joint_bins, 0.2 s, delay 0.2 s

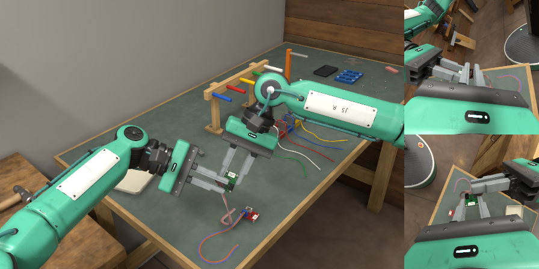R joints 98 -17 -78 56 -65 82 -102, 498 323 185, -29 42 -86, 11 91 41, 29. L joints -31 101 31 105 164 -76 36, 463 345 189, -10 -90 -41, -50 41 -77, 11. Torso joints 487. Camera -129 313 698, 84 9 -54, 7 -100 -7

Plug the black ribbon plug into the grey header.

128 128 128 128 128 128 128 0 125 129 131 127 129 128 146 0 128
